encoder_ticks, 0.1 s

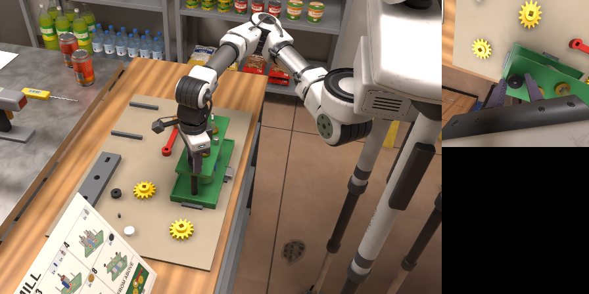R joints 53 99 -81 130 -77 91 43, 589 82 151, 0 0 -100, 58 -82 0, 39. Torso joints 678. Base. Camera 372 836 938, 14 -72 -68, -98 -22 3
2652,3175,1127,3531,1169,3084,2535,39,678,0,0,2048

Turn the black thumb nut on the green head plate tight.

2647,3139,1143,3531,1152,3119,2195,39,678,0,0,2048
